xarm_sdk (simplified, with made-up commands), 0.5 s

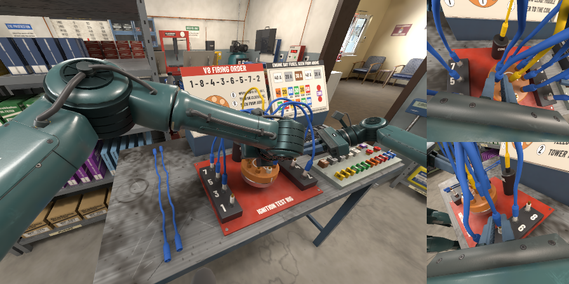R 543 -352 1010, 18 84 -51, 98 -20 2, 14. L 491 -149 1045, 71 -1 -71, -1 -100 0, 14. Base. Camera 118 -4 1342, 83 -4 -55, -5 -100 0
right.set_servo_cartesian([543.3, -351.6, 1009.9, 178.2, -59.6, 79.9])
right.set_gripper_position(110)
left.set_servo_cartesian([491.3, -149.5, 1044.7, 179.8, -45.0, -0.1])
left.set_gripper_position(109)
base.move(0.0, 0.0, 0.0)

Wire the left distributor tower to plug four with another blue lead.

right.set_servo_cartesian([542.5, -349.5, 1001.5, 178.1, -59.5, 79.9])
right.set_gripper_position(2)
left.set_servo_cartesian([491.6, -149.1, 1037.5, 179.7, -45.0, -0.3])
left.set_gripper_position(0)
base.move(-0.1, 0.0, 0.0)
